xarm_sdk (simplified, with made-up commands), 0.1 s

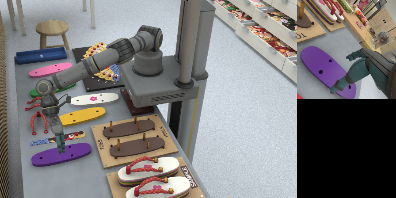R 511 307 58, 0 2 -100, -5 100 2, 81, tips 13 -11 103, 18 86 105, 3 90 105. Base. Camera 526 1299 984, -28 -75 -60, -95 31 5
arm.set_servo_cartesian([511.0, 307.2, 58.4, 179.1, -0.2, -177.0])
arm.set_gripper_position(850)
arm.move_thumb(12.7, -10.6, 103.2)
arm.move_index(17.5, 86.0, 105.2)
arm.move_middle(3.3, 89.7, 105.1)
base.move(0.0, 0.0, 0.0)

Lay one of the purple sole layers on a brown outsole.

arm.set_servo_cartesian([510.0, 309.4, 21.4, 179.1, -0.1, -176.9])
arm.move_thumb(12.7, -10.6, 103.4)
arm.move_index(17.6, 89.0, 104.1)
arm.move_middle(3.3, 89.9, 105.0)
base.move(0.1, -0.1, 0.0)
